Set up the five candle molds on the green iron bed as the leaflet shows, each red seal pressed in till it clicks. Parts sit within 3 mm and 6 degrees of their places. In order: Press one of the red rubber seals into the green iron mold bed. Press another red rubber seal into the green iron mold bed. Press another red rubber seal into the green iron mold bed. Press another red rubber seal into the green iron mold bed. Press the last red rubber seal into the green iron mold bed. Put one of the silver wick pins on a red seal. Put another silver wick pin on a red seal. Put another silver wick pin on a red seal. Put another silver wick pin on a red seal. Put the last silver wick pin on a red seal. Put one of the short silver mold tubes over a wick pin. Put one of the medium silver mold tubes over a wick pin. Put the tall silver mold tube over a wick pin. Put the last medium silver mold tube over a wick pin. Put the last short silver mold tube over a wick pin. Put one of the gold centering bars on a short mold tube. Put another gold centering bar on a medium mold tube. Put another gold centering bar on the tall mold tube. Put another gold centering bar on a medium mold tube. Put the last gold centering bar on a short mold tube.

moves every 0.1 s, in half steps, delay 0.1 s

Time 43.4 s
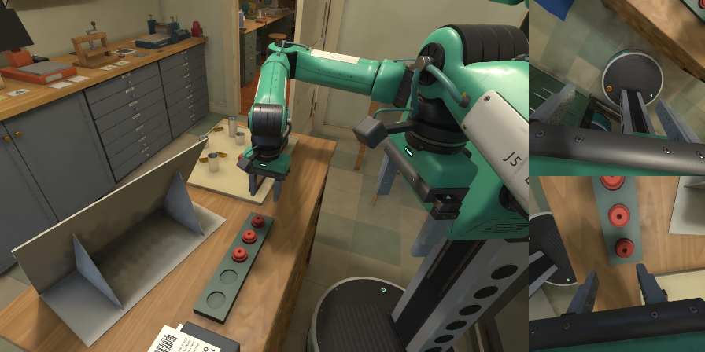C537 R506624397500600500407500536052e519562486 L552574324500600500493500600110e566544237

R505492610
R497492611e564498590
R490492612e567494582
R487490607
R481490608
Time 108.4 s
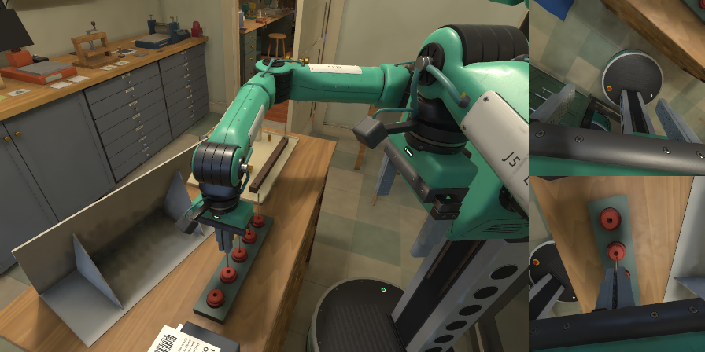C537 R484624351500600500407500536003e510564441 L552574324500600500493500600110e566544237

R502516500
R502514502
R502516502
R502518502
R502520502
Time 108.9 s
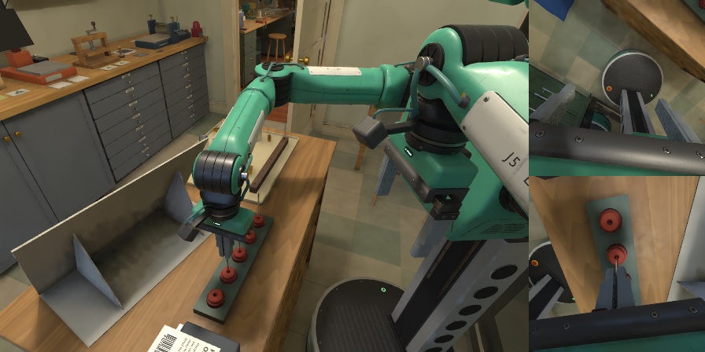C537 R484629351500600500407500536003e510567440 L552574324500600500493500600110e566544237

R502520502
R502514502
hold
hold
R501500504500500500529
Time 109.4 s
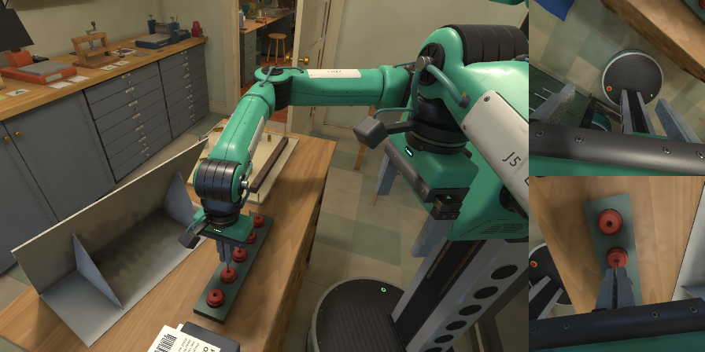C537 R484633351500600500407500536003e510568440 L552574324500600500493500600110e566544237

hold
hold
hold
hold
hold
R502478500
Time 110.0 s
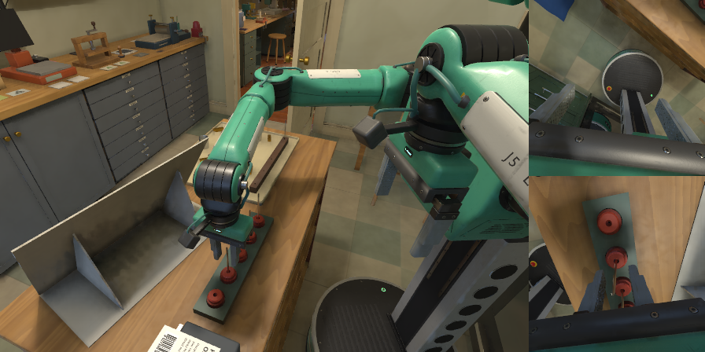C537 R484633351500600500407500536032e510568440 L552574324500600500493500600110e566544237

R502444500
R503414505
R509398511
R522414533500502500500
R539446566500506500500e504464569
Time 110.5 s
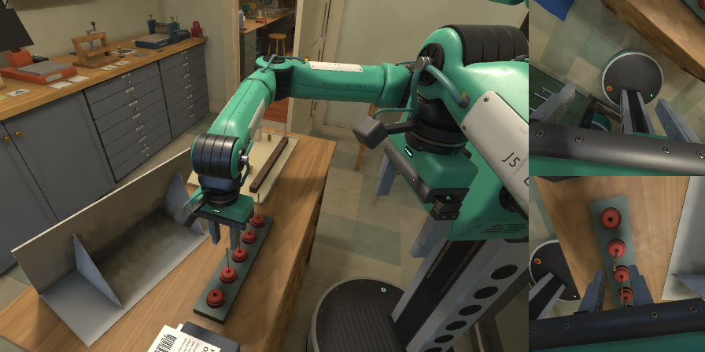C537 R485615352500600500407500537032e510558444 L552574324500600500493500600110e566543237

R552482592500510500500
R554498605500510500500
R550506606500510498500
R548506606502510498500
R545508607502510498500
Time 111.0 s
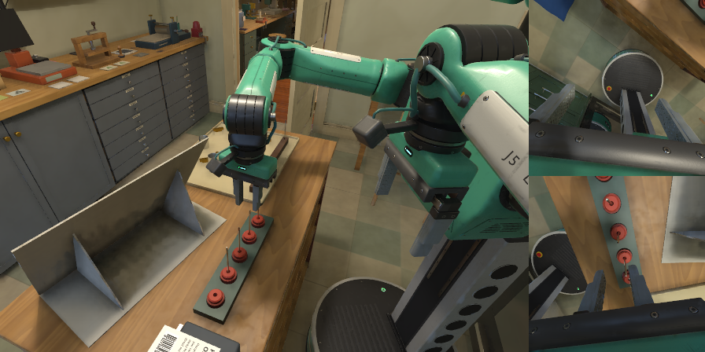C537 R498611377500600499410500544032e514555471 L552574324500600500493500600110e566543237

R541506609500510498500
R539508613500512498500
R537508610500512500500
R535508612502510500500e560502603
R533506612502510498500
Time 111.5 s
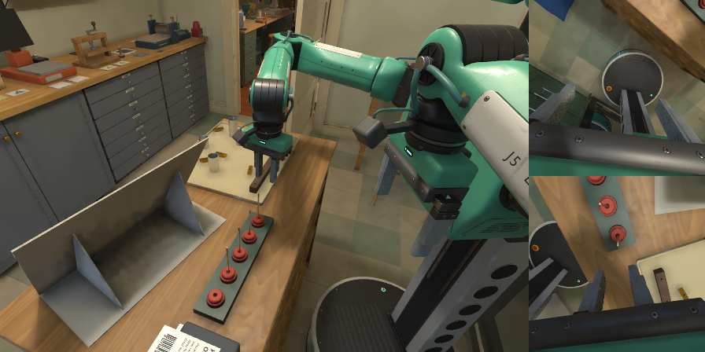C537 R508613405499600499415500553032e527557500 L552574324500600500493500600110e566544237

R531504609500510498500
R530506613500510498500
R528506613502510500500
R527506611502510500500
R525506609500510500500e599510571
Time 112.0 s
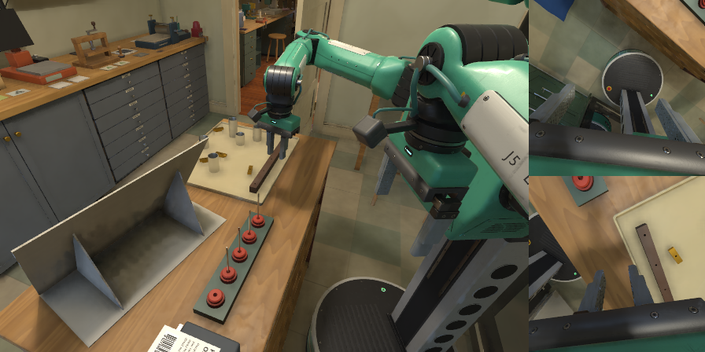C537 R515615432499600499420500560032e545559520 L552574325500600500493500600110e566544237

R523506610500510498500e604510565
R523504612502510498500e609510560
R521504612502510500500
R519504608502510500500
R519504610500512500500
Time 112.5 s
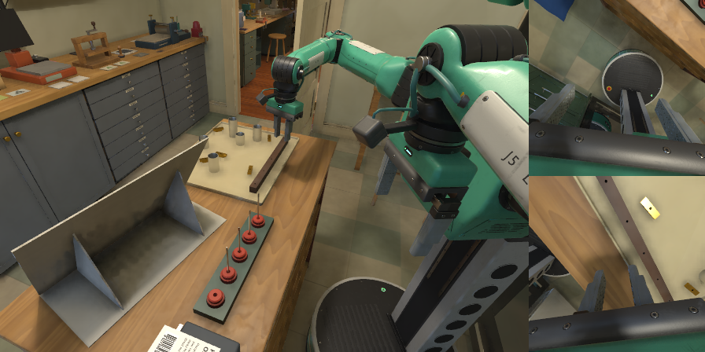C537 R521617465500600499426500568032e581564539 L552574325500600500493500600110e566544237

R519506612500510500500
R518506614502510500500
R517504611502510500500
R515502611502510500500
R514508601502510500500
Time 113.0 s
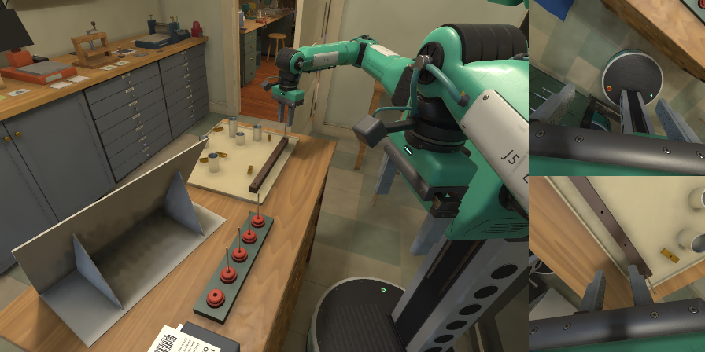C537 R525618495500600499433500574032e607568544 L552574325500600500493500600110e566544237

R513514583502508500500
R508514558502506500500
R504506527
hold
R503496496500500500500
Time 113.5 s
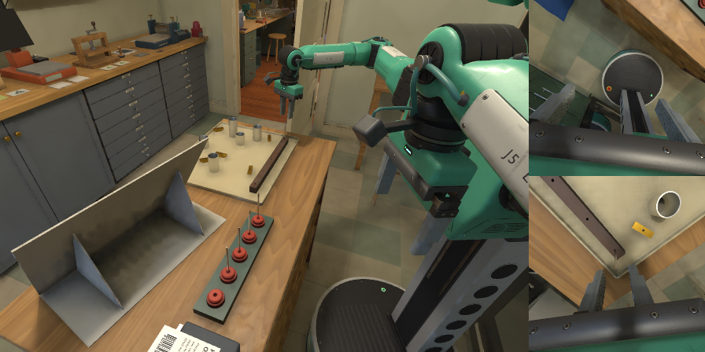C537 R527621511500600500437500578032e614569544 L552574325500600500493500600110e566544237

hold
R502498498
hold
hold
R503498494
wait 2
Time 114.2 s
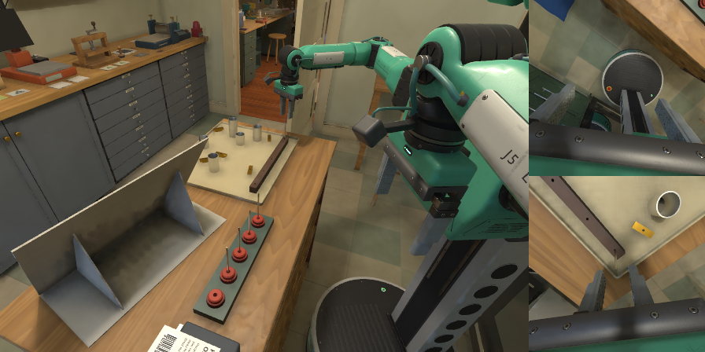C537 R527621510500600500437500578032e614569544 L552574325500600500493500600110e566544237

hold
R503516496
R503538494
R503552494
R503552496
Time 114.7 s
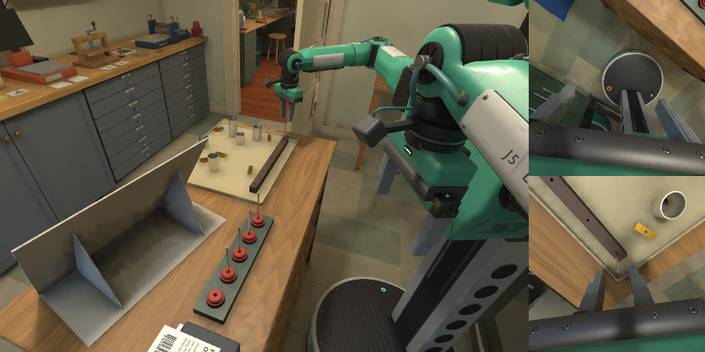C537 R528627510500600500437500578032e614568544 L552574325500600500493500600110e566544237

R502542498
R502528498
R502514498
hold
hold
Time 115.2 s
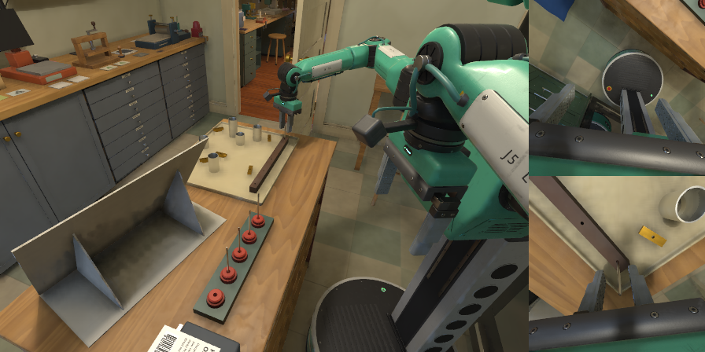C537 R528636509500600500437500578032e613568544 L552574325500600500493500600110e566544237

hold
hold
hold
R504496499
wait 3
R500498498500500500468
hold
hold
